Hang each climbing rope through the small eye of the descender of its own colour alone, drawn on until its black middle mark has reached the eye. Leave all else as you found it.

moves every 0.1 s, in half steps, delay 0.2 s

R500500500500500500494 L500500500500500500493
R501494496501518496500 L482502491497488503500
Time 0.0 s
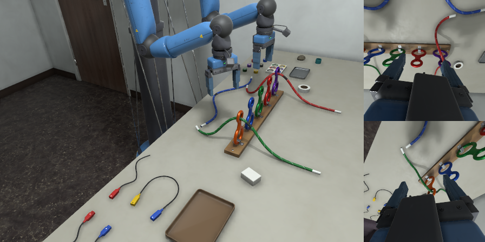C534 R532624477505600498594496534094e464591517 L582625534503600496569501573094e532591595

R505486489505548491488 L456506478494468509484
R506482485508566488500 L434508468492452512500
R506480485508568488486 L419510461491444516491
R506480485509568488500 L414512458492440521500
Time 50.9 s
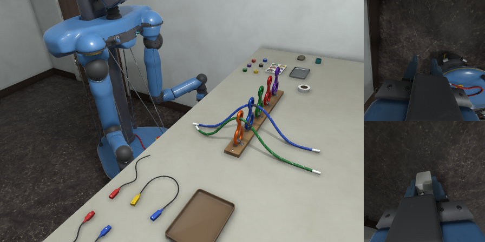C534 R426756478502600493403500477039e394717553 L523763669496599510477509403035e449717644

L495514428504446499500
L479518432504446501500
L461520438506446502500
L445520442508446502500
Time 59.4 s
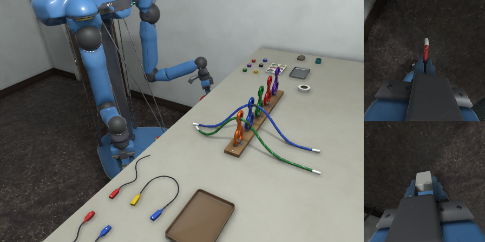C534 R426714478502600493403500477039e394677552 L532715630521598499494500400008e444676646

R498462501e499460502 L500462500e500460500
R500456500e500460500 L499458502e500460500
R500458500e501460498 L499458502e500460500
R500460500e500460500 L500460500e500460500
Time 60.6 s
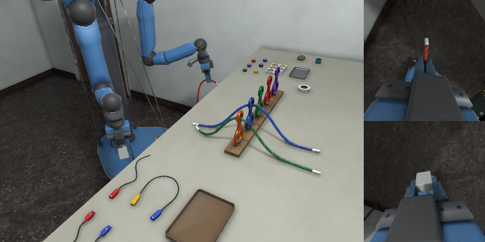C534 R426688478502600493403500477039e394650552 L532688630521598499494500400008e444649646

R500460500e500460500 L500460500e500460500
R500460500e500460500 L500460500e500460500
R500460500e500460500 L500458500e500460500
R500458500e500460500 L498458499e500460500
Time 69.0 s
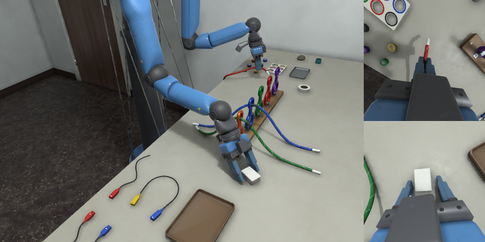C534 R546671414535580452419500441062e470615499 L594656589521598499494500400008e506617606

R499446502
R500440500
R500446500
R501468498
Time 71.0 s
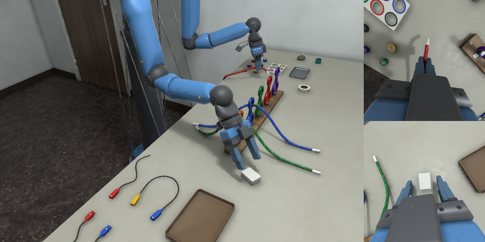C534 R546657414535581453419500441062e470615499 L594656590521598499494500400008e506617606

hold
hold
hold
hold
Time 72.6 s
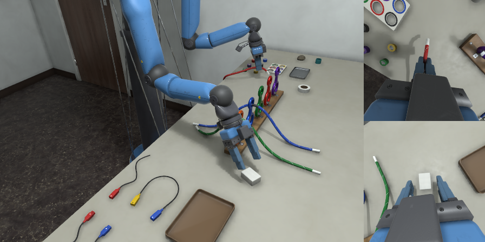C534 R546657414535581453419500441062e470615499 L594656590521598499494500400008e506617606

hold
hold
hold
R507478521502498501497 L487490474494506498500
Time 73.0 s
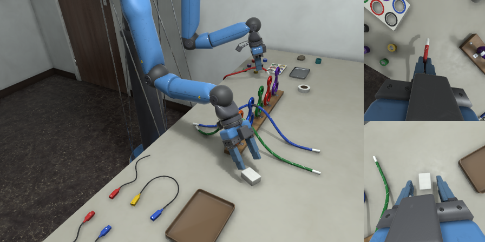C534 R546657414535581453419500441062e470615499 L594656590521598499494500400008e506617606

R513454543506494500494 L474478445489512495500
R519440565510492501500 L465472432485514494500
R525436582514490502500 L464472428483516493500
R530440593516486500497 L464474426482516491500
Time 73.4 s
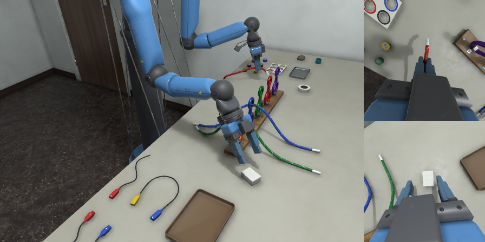C534 R548651420536582456421502439056e469615501 L590653582523597493488495401008e502616608

R533448600518486501493 L465476424482516491500
R534454605518486501500 L465478424476514489500
R534456605519484499496 L465478422470514488500
R533458606519484499500 L465480422463514484500
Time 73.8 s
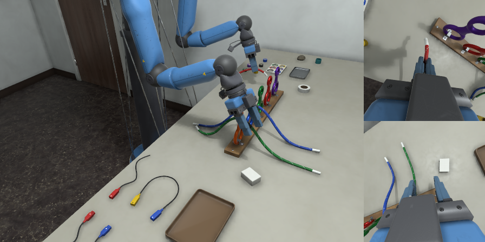C534 R554638441539587470427509432049e471615503 L582647565528593477475484404008e496615613

R534460609517486498497 L465484422459514483500
R534462611518484497500 L465484424458512480500
R534466611519484497496 L467484425458512480500
R534482609519484497500 L470486429460510481500
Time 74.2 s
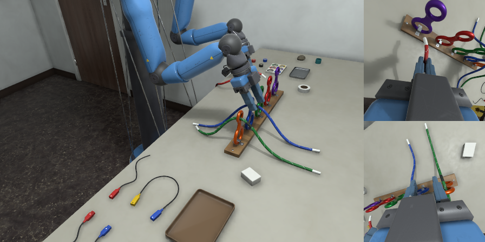C534 R561630462542589484434518427042e474615504 L575644550534582454464465413008e490613620

R534496603518484497500 L473488439465508482500
R528510586513488497500 L483492464480506490500
R520516564511492497500 L494496490493502496500
R509512536507494498500
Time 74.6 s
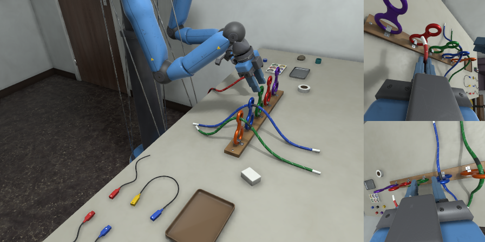C534 R568626486545589501443529423038e477615507 L569641534540560430452449429008e487609630

R503504511502498499497 L500500500500500500500
R500500500502500501497
R500498500502500501497
R500498500500500500497
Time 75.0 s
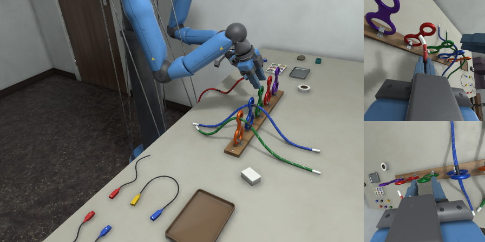C534 R571628495546588507447534422038e476615509 L568640533540557428451447431008e487609631

L500500500
R500500500
hold
hold
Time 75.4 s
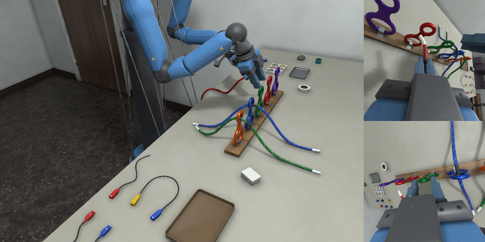C534 R571628495546589507447534422035e476615509 L568640533540557428451447431008e487609631

hold
hold
hold
hold
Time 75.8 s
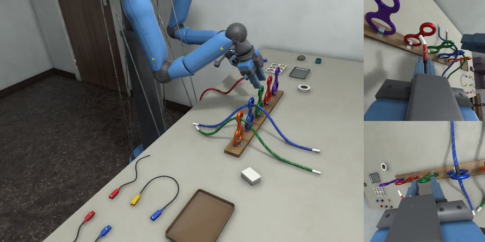C534 R571628495546589507447534422035e476615509 L568640533540557428451447431008e487609631

hold
hold
hold
hold
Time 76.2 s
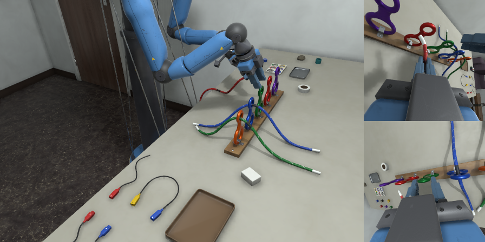C534 R571628495546589507447534422035e476615509 L568640533540557428451447431008e487609631

hold
hold
hold
hold
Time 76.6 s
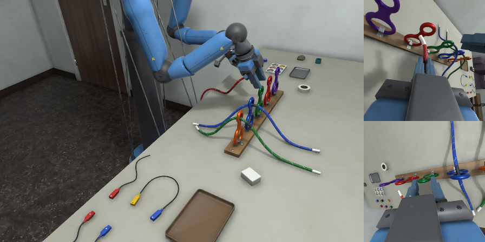C534 R571628495546589507447534422035e476615509 L568640533540557428451447431008e487609631

hold
hold
hold
hold
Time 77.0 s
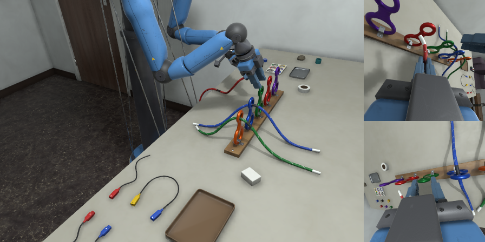C534 R571628495546589507447534422035e476615509 L568640533540557428451447431008e487609631

hold
hold
hold
hold
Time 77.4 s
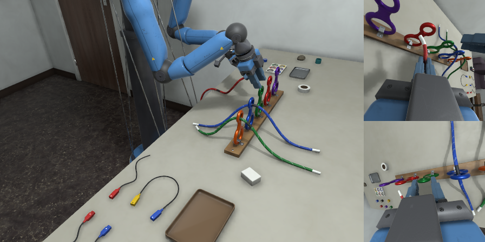C534 R571628495546589507447534422035e476615509 L568640533540557428451447431008e487609631

hold
hold
L503502497502512501500
L507502496502524501500
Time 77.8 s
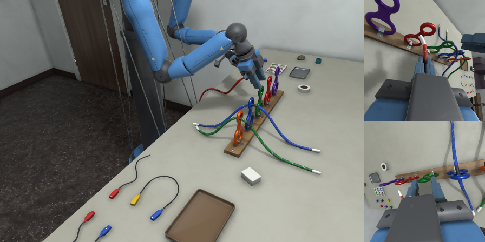C534 R571628495546589507447534422035e476615509 L568640533540557428451447431008e487609631

L508502494502528501500
L508500494500528500500
L508500494498530501500
L507500496498528501500
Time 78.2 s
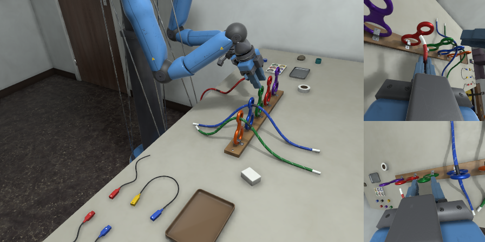C534 R571628495546589507447534422035e476615509 L569641532527558423439448440008e488612621

L505500497498516499500
hold
hold
hold
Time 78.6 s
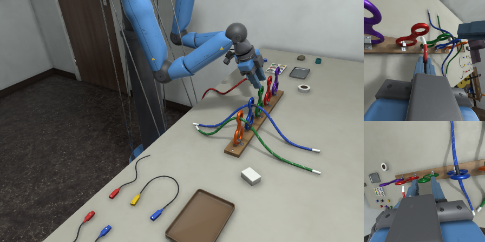C534 R571628495546589507447534422035e476615509 L571641531514557419431447451008e492614616

hold
hold
hold
R518490517506498502500 L510494503
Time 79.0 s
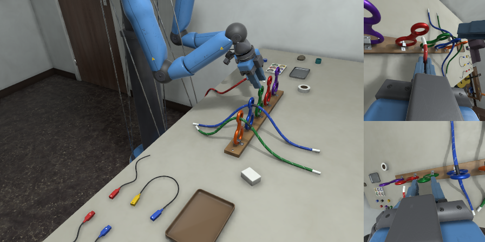C534 R571628495546589507447534422035e476615509 L570641531514556419431447451008e492614616

R536480535511496505500 L520490503
R552492545514496508500 L523494498
R560510552516496509497 L521502491
R560524552518496509500 L520504487
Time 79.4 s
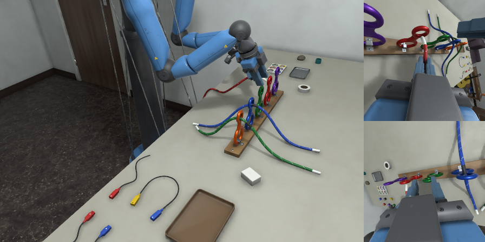C534 R576626500544589513447537423035e485612508 L573639531514556419431447451008e494614614

R555532550516498509500 L519504484
R543534541513498506500 L519504482
R531530529512498503500 L522504481
R517518515 L524504480
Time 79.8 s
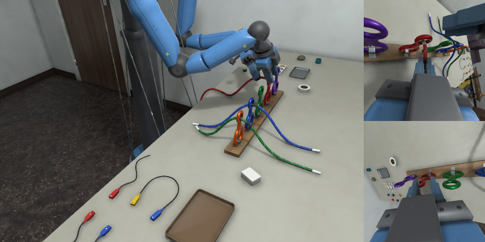C534 R588631510537590524446541427032e493609508 L577641529514557419431447451008e498615613

R505506504 L522504479
R500500500500500500500 L512502487
R498500499 L503500497
hold
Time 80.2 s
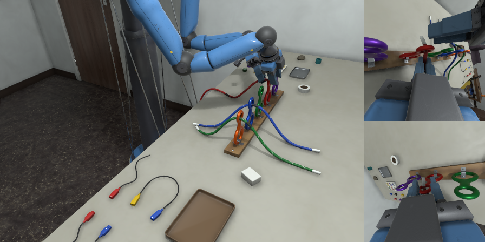C534 R592635514535589528446544428032e496607508 L583642524514556419431447451008e504617610

hold
hold
hold
hold
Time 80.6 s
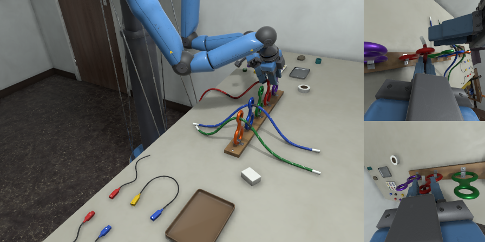C534 R592635514535589528446544428032e496607508 L583642524514556419431447451008e505617610

R509506511500496500500
R518512519500494500475
R518520519
R513522512500500500468
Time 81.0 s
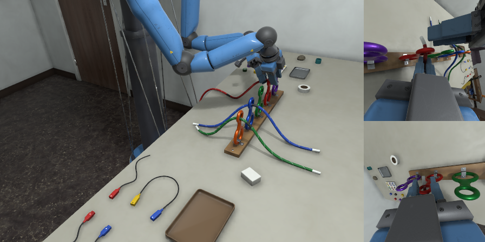C534 R593636515535589529447544428032e497607508 L583642524514557419431447451008e505617610

R507514506500500500500
hold
hold
L498500499500502500518
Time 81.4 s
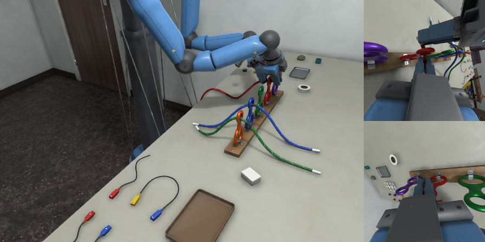C534 R596640518534589529448544427008e499606509 L583642524515557419431447451008e505617610

hold
L499498502500500500500
R500500500
L498500499
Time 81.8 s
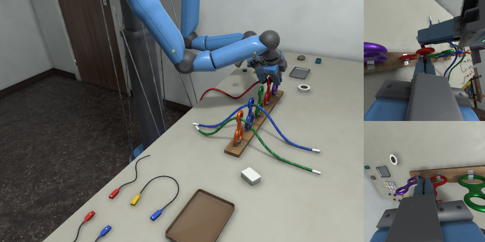C534 R596640517534589529448544427008e499606509 L583642524514557419431447451008e505617609

hold
R500502494 L499496504
R505506468491508504500 L500482523502500501500
R509512438481516507500 L502468544504498499504
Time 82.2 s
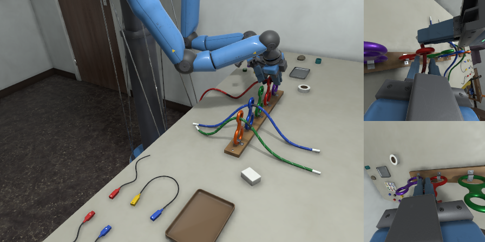C534 R596640517534589529448544427008e499606509 L583642524514557419431447451026e504617610

R509514422476520506500 L520454562515494500500
R511516414474522505500 L543448572526490503500
R512518412474524505500 L558460582534488503500
R513522414474524505500 L565476590539486502505
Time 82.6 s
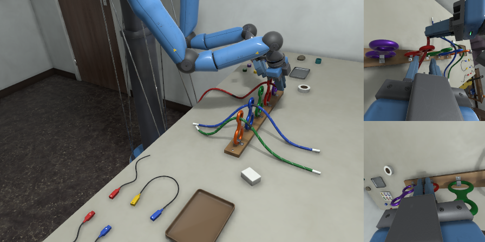C534 R598643503533594512437531429008e502604507 L586633535517563424433451445030e506617607

R516528417472522503500 L567486595539484500500
R515536421471522500500 L563490594537484500500
R516546428471522498500 L552492576531486500500
R518552432473522499500 L539494556523488500500
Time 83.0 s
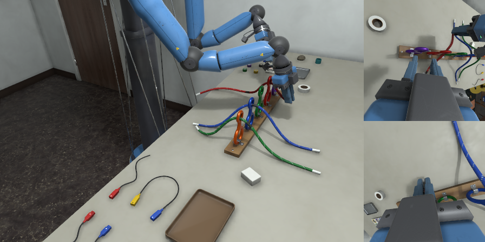C534 R601648486530595491426517435008e505602506 L598629552522579443439466428035e516618604

R520558435474522497500 L521496531513494499500
R519556437472522495500 L508498508
R517548447476518496500 L502500501
R514540458480514497500
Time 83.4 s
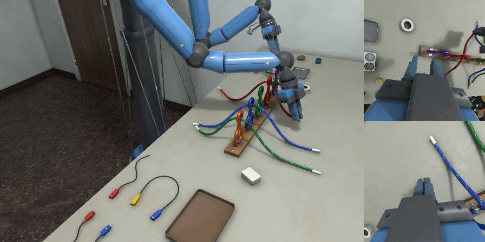C534 R605661469526589463414504448008e513596504 L607627565526588459445479419035e524617602

R510528472486510496500
R505512489
hold
hold
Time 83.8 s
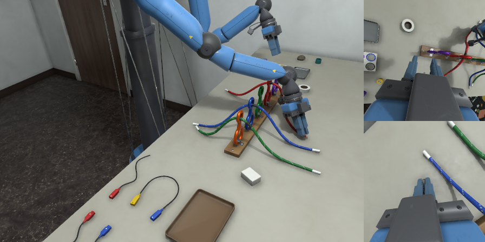C534 R608669460524583450410500456008e522587502 L607627565526588460445479419035e524617602

hold
hold
hold
hold
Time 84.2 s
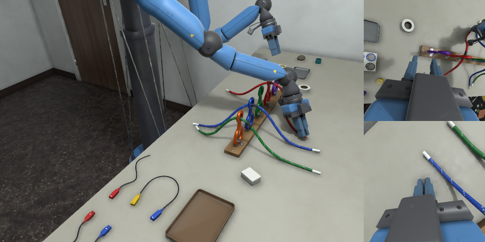C534 R608669460525583450410500456008e521588502 L607627565526588460445479419035e524617602

hold
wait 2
R500498500500500500522
hold
hold
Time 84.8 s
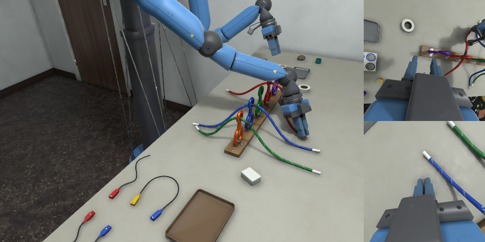C534 R608669460525583450410500456008e521588503 L607627565526588460445479419035e524617602

hold
hold
hold
hold
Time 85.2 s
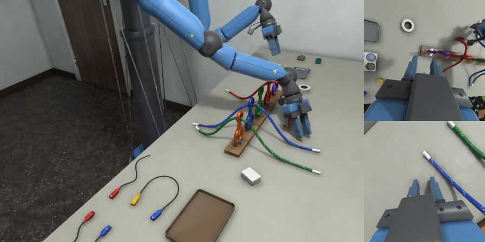C534 R608669460524583450410500456030e521588503 L607627565526588460445479419035e524617602

R494486507 L487502486502502501500
R487464517 L471506463502504501500
R478448519 L458506443501508498500
R465432507 L447506429501510498500
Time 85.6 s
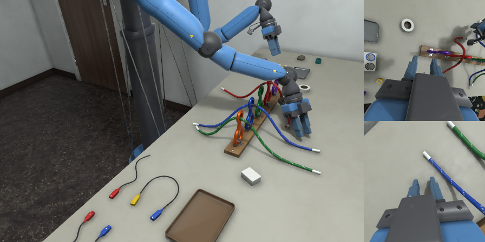C534 R607666462524583450410500456030e517593504 L605628563525588460444480419035e522617602

R452424493502500501503 L439510419500510500500
R439422481504502501500 L435510412500512500500
R425426469503502503500 L431512404500514500500
R411446463503500503500 L427512401500514500500
